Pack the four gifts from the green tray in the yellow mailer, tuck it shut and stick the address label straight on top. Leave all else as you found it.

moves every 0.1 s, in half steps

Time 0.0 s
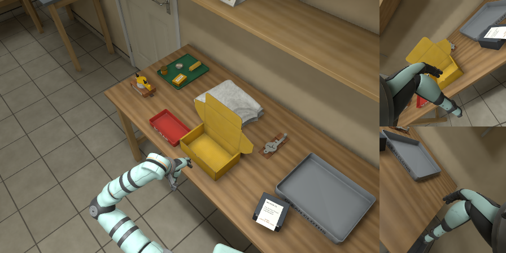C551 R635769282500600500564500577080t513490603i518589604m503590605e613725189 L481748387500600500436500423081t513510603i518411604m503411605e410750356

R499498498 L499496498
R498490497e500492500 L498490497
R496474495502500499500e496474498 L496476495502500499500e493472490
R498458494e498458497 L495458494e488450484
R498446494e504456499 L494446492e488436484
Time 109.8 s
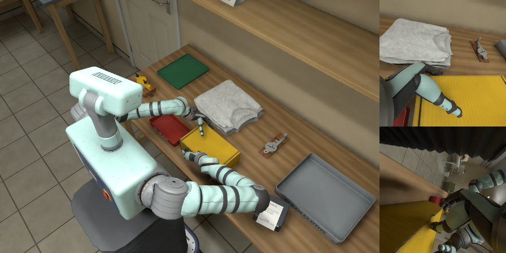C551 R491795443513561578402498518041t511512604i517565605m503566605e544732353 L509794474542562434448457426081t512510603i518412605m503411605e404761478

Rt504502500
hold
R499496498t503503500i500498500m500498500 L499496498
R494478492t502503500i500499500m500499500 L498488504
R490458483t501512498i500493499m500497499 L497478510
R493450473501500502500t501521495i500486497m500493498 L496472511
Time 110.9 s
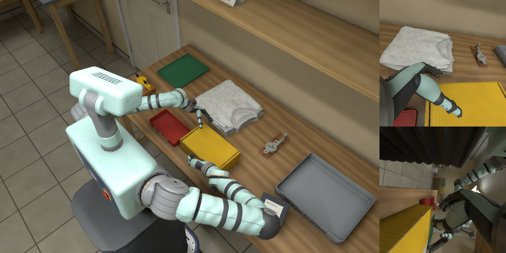C551 R498783422505564577407475527031t512518605i517562605m503561605e547725330 L508785479542563434448457426081t512510603i518412605m503411605e403757483

R560496406501522539500 L489472516
R561500408502530536500 L484474519
R559506414501536532500 L481474521e489492508
R556510424501540529500 L479474523
R555512430500542527500 L476474525
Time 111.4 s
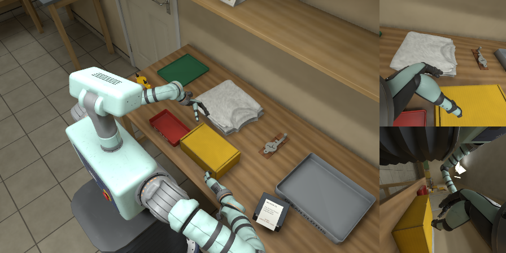C551 R514784399508565576432448552031t512517605i517562605m503561605e535723299 L503778485542563434448457426081t512510603i518412605m503411605e400754486

R553514431499544523500 L473474527
R556512431499544523500 L471476529
R559508432499544523500 L472476526
R561504431502544523500 L472474526
R565500430502544523500 L472474526
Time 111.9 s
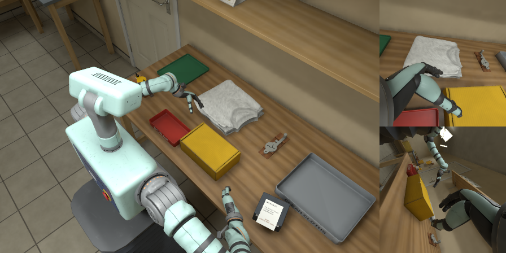C551 R530786380522569569471437572031t512517605i517562605m503561605e524718284 L496772492542562434448457426081t512510603i518412605m503411605e393749490

R567498429503544525500 L473474525
R571496428503544525500 L473474527
R571492428503544525500 L472476526
R571490428503544525500 L472476526
R569492432503540525500e502464499 L477478522
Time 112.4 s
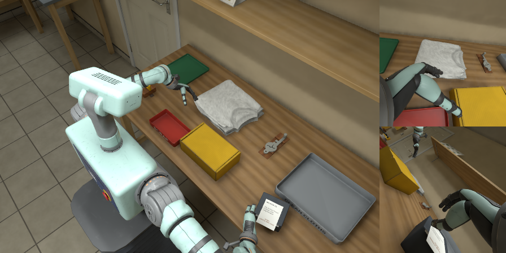C551 R548785362530573561513433573031t512517605i517562605m503561605e520708279 L490766499542562434448457426081t512510603i518412605m503411605e387744493

R561492438504536522500e506468505 L480480517
R549494452502530516500e502478503 L482482516
R534494465501522512500 L483484515
R517496480501512504500 L489490508
R504496492
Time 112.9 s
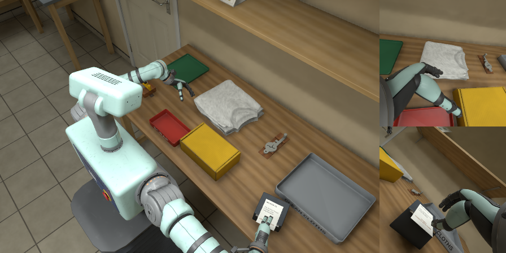C551 R560784350533576556538435566031t512517605i517562605m503561605e521702280 L486762503542563434448457426081t512510603i518412605m503411605e384741495

R499498498500502500500
hold
hold
R500518503503500498500
R502538509505500496500
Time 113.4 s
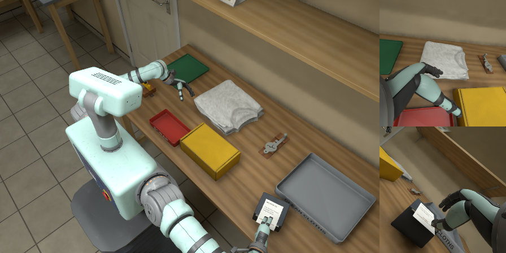C551 R560788351534575557538434565031t512517605i517562605m503561605e521705279 L486762503542562434448457426081t512510603i518412605m503411605e384741495

R504544512506500495500
R503544515506500495500
R505530516
R506514515502500499500
R507504517
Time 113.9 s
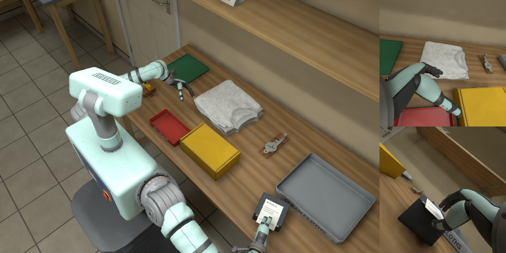C551 R563797355536572560536430562031t512517605i517562605m503561605e519720280 L486762503542563434448457426081t512510603i518412605m503411605e384741495

R507500517
R503498510
R500496503
hold
hold
Rt500504500i500498500m500498500
